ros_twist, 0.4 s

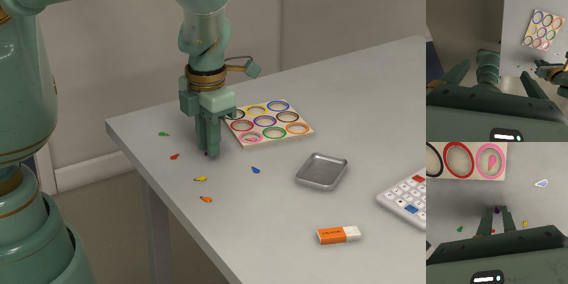R 387 -246 17, 0 -1 -100, 26 -97 1, 22. L 412 -2 256, 0 0 -100, 0 -100 0, 110. Camera 91 -1241 654, 25 82 -52, 95 -31 -3

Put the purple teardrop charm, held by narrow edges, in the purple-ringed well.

right_twist: {linear: {x: 0.000, y: 0.000, z: -0.024}, angular: {x: 0.00, y: 0.01, z: 0.01}}
right_gripper: {position: 0.016}
left_twist: {linear: {x: -0.001, y: 0.000, z: 0.000}, angular: {x: 0.00, y: 0.00, z: 0.00}}
left_gripper: {position: 0.110}
